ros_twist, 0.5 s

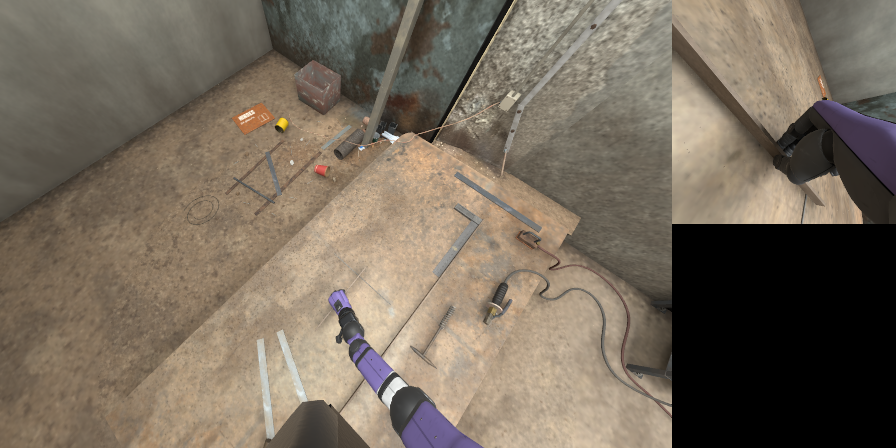R 257 -96 19, 0 -40 -91, 100 0 0, 0, tips 13 39 122, 22 54 121, 5 54 122, -8 29 64, -17 31 57. Base. Camera 237 -40 1080, 24 -27 -93, -74 -67 0

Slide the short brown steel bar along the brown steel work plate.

twist: {linear: {x: 0.000, y: 0.000, z: 0.000}, angular: {x: 0.00, y: 0.00, z: 0.00}}
gripper: {position: 0.000}
thumb: {thumb_x: 0.000, thumb_y: 0.000, thumb_z: 0.000}
index: {index_x: 0.000, index_y: 0.000, index_z: 0.000}
middle: {middle_x: 0.000, middle_y: 0.000, middle_z: 0.000}
ring: {ring_x: 0.000, ring_y: 0.000, ring_z: 0.000}
little: {little_x: 0.000, little_y: 0.000, little_z: 0.000}
cmd_vel: {linear: {x: 0.002, y: 0.032}, angular: {z: -0.002}}
